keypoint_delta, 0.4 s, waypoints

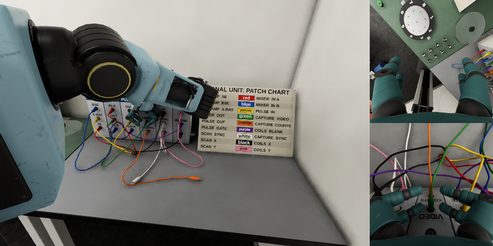R -167 405 708, 0 100 0, -100 0 8, 26, tips 19 -21 110, 19 21 110, -19 21 109, -19 -21 109. L -661 158 548, 0 100 0, 69 0 73, 112, tips 19 66 131, 19 -66 131, -19 -66 131, -19 66 131. Base. Camera 520, 1 48 88, 100 -3 0

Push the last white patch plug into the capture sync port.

R499478430495500520508501485t500500500i500500500m500499500r500500500 L500500500 B500500500
